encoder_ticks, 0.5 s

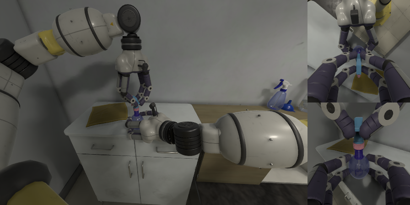R joints 105 8 -101 113 -155 36 -6, 586 354 45, 38 86 -35, 92 -40 -1, 51, tips 30 -38 234, 29 39 234, -29 45 234, -29 -44 234. L joints -50 131 82 103 -60 105 -152, 590 358 177, -1 0 -100, -88 48 1, 4, tips 30 14 234, 29 -15 234, -29 -18 234, -29 19 234. Torso joints 402. Camera 164 41 431, 80 40 -45, 45 -89 0
3238,2140,902,3335,289,2453,1985,51,30,-38,234,29,39,234,-29,45,234,-29,-44,234,1481,3542,2977,3216,1369,3242,313,4,30,14,234,29,-15,234,-29,-18,234,-29,19,234,402

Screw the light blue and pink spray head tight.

3237,2140,902,3335,287,2453,1985,36,29,-26,231,30,22,229,-28,28,231,-28,-27,230,1481,3542,2976,3216,1369,3241,318,31,30,29,234,29,-29,234,-29,-30,234,-29,32,234,402
